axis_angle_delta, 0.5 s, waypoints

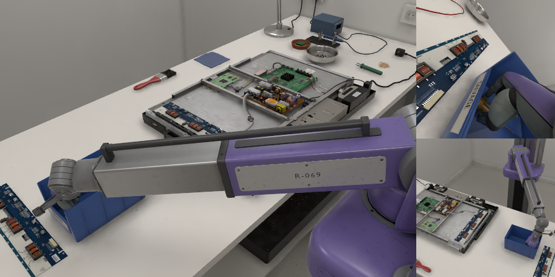R 731 392 822, -6 -14 -99, 100 -5 -6, 7, tips 15 25 122, 16 61 122, 7 33 79, -8 29 71, -17 30 62. Camera -45 626 1596, 57 -56 -59, -71 -70 -2

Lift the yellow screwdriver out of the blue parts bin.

position: -0.1 -0.5 3.7; rotation: -0.99 -0.07 0.08 6.1; gripper: 0.0; thumb: 0.1 0.8 -0.2; index: 0.0 -0.4 -0.1; middle: 0.0 -0.2 -0.6; ring: 0.0 -0.1 -0.6; little: 0.0 0.0 -0.5
